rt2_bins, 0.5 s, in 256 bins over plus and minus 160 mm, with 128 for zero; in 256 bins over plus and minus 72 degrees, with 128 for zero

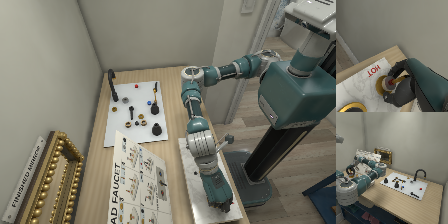R 393 289 84, 2 1 -100, -38 92 1, 41, tips 15 19 124, 24 74 125, 6 74 125, -10 40 66, -22 39 60. Base. Camera 566 456 717, -7 -67 -74, -99 12 -2

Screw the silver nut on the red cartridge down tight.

0 128 130 128 127 128 194 147 128 128 128 128 128 128 128 128 128 128 128 128 128 128 128 128 128 128
